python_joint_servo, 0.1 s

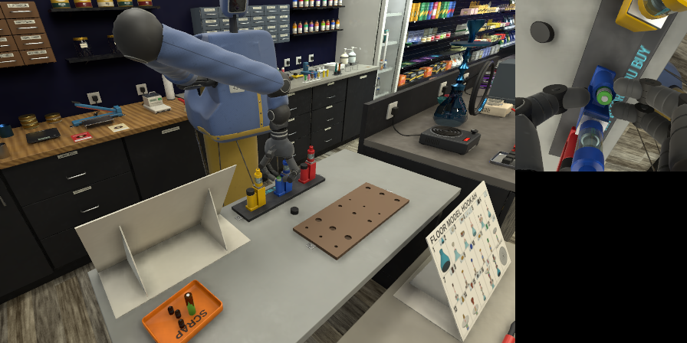R joints 112 26 -116 130 -66 5 -22, 554 -66 83, -1 0 -100, -85 -52 1, 25, tips 0 -24 159, 15 23 160, -15 23 160. Torso joints 687. Base. Camera 1379 -538 640, -80 37 -48, 44 89 -5
arm.servo_j([1.947, 0.459, -2.031, 2.264, -1.144, 0.084, -0.377])
arm.gripper.move(0.025)
arm.move_thumb(0.000, -0.024, 0.159)
arm.move_index(0.015, 0.023, 0.160)
arm.move_middle(-0.015, 0.023, 0.160)
torso.move(0.687)
base.move(0.000, 0.000, 0.000)

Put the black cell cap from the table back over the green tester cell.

arm.servo_j([1.972, 0.467, -2.011, 2.268, -1.157, 0.121, -0.376])
arm.gripper.move(0.035)
arm.move_thumb(0.000, -0.030, 0.159)
arm.move_index(0.015, 0.029, 0.160)
arm.move_middle(-0.015, 0.028, 0.160)
